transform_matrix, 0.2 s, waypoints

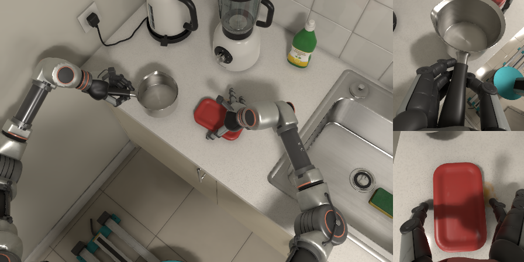R 673 -88 20, 20 54 -82, 95 -30 4, 122, tips 0 -70 145, 23 102 129, 0 69 147, -23 102 129. L 667 230 88, 22 -58 -79, -94 -34 -2, 0, tips 0 8 144, 23 -12 147, 0 -6 146, -23 -2 144. Base. Camera 189 -191 1164, 35 14 -93, 23 -97 -6
right matrix: 0.225 0.953 0.204 0.673 0.788 -0.301 0.538 -0.088 0.574 0.039 -0.818 0.020; gripper: 0.122; thumb: 0.000 -0.070 0.145; index: 0.023 0.102 0.129; middle: 0.000 0.069 0.147; ring: -0.023 0.102 0.129
left matrix: 0.257 -0.940 0.223 0.667 -0.744 -0.340 -0.575 0.230 0.617 -0.018 -0.787 0.088; gripper: 0.000; thumb: 0.000 0.008 0.144; index: 0.023 -0.012 0.147; middle: 0.000 -0.006 0.146; ring: -0.023 -0.002 0.144
base: 0.000 0.000 0.000

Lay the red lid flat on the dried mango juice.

right matrix: 0.225 0.953 0.205 0.673 0.787 -0.302 0.538 -0.088 0.574 0.040 -0.818 0.020; gripper: 0.119; thumb: 0.000 -0.067 0.145; index: 0.023 0.103 0.130; middle: 0.000 0.066 0.147
left matrix: 0.256 -0.940 0.225 0.667 -0.738 -0.340 -0.582 0.230 0.624 -0.017 -0.781 0.090; thumb: 0.000 0.000 0.141; index: 0.023 -0.002 0.143; middle: 0.000 -0.002 0.144; ring: -0.023 -0.003 0.145
